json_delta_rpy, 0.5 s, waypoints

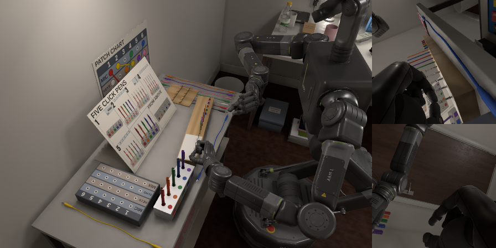R 371 133 1013, 80 56 -22, -49 82 28, 4, tips 15 33 124, 16 61 125, 6 43 75, -10 40 66, -21 39 60. L 514 204 839, 84 -41 -35, 44 90 0, 0, tips 18 -38 106, 19 -52 108, 6 -43 72, -10 -40 63, -22 -39 58. Base. Camera 441 916 1695, 10 -71 -70, -99 -14 0

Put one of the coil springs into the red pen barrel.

{"right": {"position": {"x": -0.1, "y": 0.1, "z": 0.1}, "thumb": {"thumb_x": 0.2, "thumb_y": 0.2, "thumb_z": 0.0}, "index": {"index_x": -0.1, "index_y": 0.0, "index_z": 0.0}, "middle": {"middle_x": 0.0, "middle_y": -0.1, "middle_z": 0.0}, "ring": {"ring_x": -0.1, "ring_y": 0.0, "ring_z": -0.2}, "little": {"little_x": -0.2, "little_y": 0.7, "little_z": -0.8}}, "left": {"position": {"x": 0.6, "y": 1.3, "z": 57.6}, "rotation": {"roll": -0.1, "pitch": 0.2, "yaw": 4.9}, "thumb": {"thumb_x": 0.5, "thumb_y": -2.3, "thumb_z": -1.4}, "index": {"index_x": 0.4, "index_y": 2.6, "index_z": -1.4}, "middle": {"middle_x": 0.0, "middle_y": 0.0, "middle_z": -3.0}, "ring": {"ring_x": 0.0, "ring_y": -1.0, "ring_z": -2.0}, "little": {"little_x": 1.0, "little_y": -1.0, "little_z": -2.0}}}
